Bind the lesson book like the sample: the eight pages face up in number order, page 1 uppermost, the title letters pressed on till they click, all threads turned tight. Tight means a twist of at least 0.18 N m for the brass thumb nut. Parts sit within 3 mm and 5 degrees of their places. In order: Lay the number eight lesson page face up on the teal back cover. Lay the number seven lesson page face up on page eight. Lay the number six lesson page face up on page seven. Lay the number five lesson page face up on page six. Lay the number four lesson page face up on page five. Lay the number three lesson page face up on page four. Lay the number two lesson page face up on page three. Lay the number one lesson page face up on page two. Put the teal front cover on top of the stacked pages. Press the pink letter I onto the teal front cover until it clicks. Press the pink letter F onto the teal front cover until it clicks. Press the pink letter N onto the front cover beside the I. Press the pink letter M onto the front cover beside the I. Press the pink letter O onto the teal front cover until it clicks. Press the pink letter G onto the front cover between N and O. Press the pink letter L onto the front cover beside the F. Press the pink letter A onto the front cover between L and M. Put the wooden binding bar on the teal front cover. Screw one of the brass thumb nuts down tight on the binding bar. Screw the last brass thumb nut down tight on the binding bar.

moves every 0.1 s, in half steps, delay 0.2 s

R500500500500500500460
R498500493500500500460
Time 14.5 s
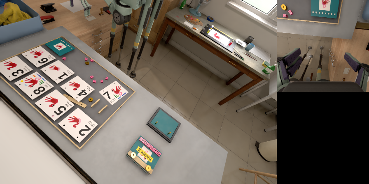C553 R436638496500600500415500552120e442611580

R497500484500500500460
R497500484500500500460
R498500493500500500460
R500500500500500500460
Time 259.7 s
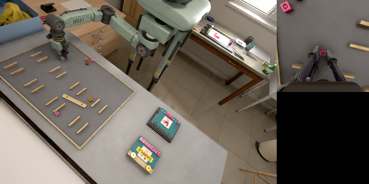C553 R421686429500600500461500408018e481633496

R520422490500502500500e506462496
R541422481e510456497
R569446467501504498500e513464505
R592480456501504498500e512480508
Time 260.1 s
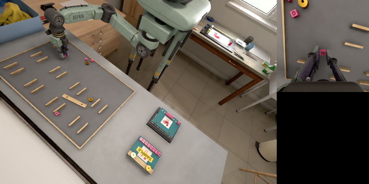C553 R424674428499600500460500408018e483626495

R603498449501504498500e509488510
R605500450501504498500e505492504
R605500450499504497500e503488499
R603502449499504497500e500486494
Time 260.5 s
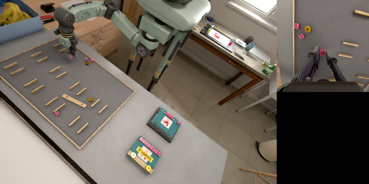C553 R445669417499600501458501409018e485622497

R603502449498506499500e498482487
R605502450500506500500e495480479
R605500448499504497500e491478471
R605500450499504497500e487478464
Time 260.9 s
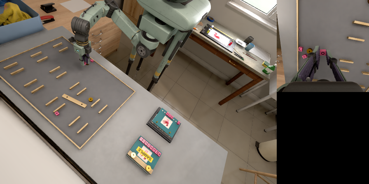C553 R464669408499600501455500411018e485618494

R605502450499506497500e486476457
R605502448e474492446
R603500447499504497500e466506435
R601500449499504497500e469500425
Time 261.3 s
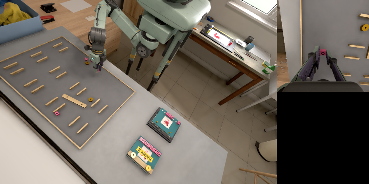C553 R486669397499600501452500413018e481614485

R605500450501506498500e466506411
R605500450500506500500
R603500449498504499500e475500396
R603500449498504499500e483498386
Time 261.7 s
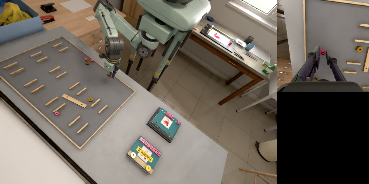C553 R510669385499600501448501414018e475614468

R603500449499504497500e486508376
R605502450501504498500e500500368
R605500450499504497500e509506365
R602500451498506499500e521506368
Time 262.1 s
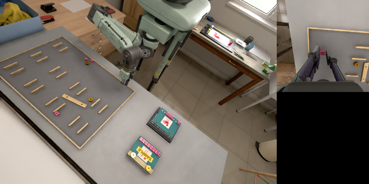C553 R529669376500600501446500416018e472613442

R603500449e530510366
R603502449500504500500e540512368
R603500449499506497500e552500383
R603500449e560502390
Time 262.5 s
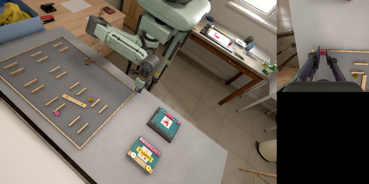C553 R553669364499600501443500418018e478615413

R603498449498504499500e569510389
R601502449500504500500
R600500451498506499500
R597502454
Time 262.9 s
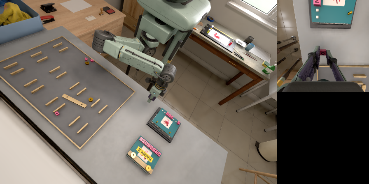C553 R572669354500600501440501420018e492615390

R569514467498502499500e559496453
R539528480e530504475
R514522490499502497500
hold
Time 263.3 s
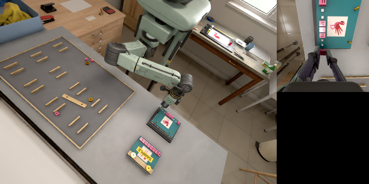C553 R589671346499600501438500421018e506614378

R500500500
R500500500
hold
hold
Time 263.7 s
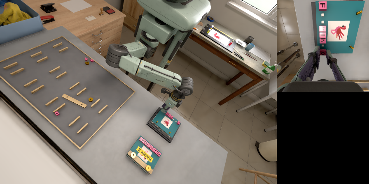C553 R590673345500600500438500422018e506615378

R500506500
R500512500
R500512500
R498508499
R498510499
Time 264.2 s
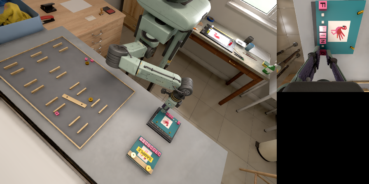C553 R590675345500600500438501422018e506616378

R500514500
R500522500
R500532500
R500534500
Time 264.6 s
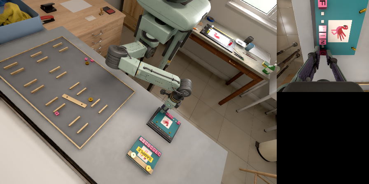C553 R590676345500600500438500422018e505617377

R501532498502498501500
hold
hold
R498516499502500501512
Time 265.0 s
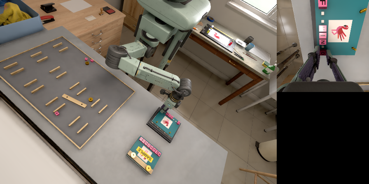C553 R590677345500600500438500421018e505617377

R498502499e499494504
R499498502
R499488502
R494472504
